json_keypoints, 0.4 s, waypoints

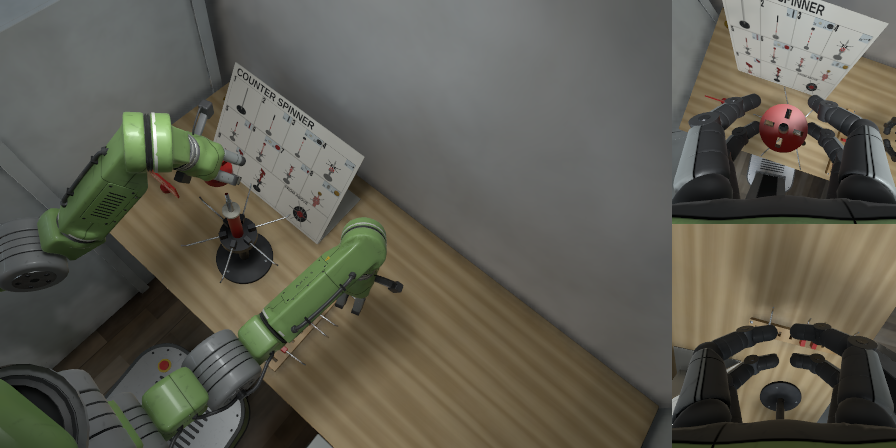R 529 -340 987, 1 -8 -100, -98 -17 1, 11, tips 18 -14 131, 18 14 131, -18 14 130, -18 -14 130. L 528 4 1207, 49 9 -87, 18 -98 0, 51, tips 18 34 147, 18 -34 146, -18 -35 147, -18 35 147. Base. Camera 224 -389 1938, 40 17 -90, 54 -84 8
{"right": {"points": [528.1, -329.6, 1106.7, 544.8, -336.9, 987.1, 513.8, -342.4, 987.2], "thumb": [17.9, -13.5, 130.8], "index": [18.4, 14.0, 130.8], "middle": [-18.4, 14.0, 130.3], "ring": [-18.4, -13.8, 130.4]}, "left": {"points": [469.2, -6.7, 1311.7, 534.1, -31.4, 1207.5, 521.4, 38.9, 1207.4], "thumb": [18.4, 33.8, 146.5], "index": [18.4, -33.6, 146.2], "middle": [-18.4, -35.3, 146.8], "ring": [-18.4, 35.1, 146.6]}, "base": [0.0, 0.0, 0.000]}

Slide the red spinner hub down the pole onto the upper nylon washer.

{"right": {"points": [527.9, -329.7, 1106.8, 544.4, -337.1, 987.1, 513.8, -342.5, 987.3], "index": [18.4, 14.1, 131.0], "middle": [-18.4, 14.1, 130.2], "ring": [-18.4, -13.9, 130.3]}, "left": {"points": [452.8, -37.9, 1308.6, 516.9, -62.0, 1203.7, 504.2, 8.6, 1204.3], "index": [18.4, -33.9, 146.2], "middle": [-18.4, -12.2, 140.8], "ring": [-18.4, 13.1, 141.7]}, "base": [0.1, -0.1, 0.000]}
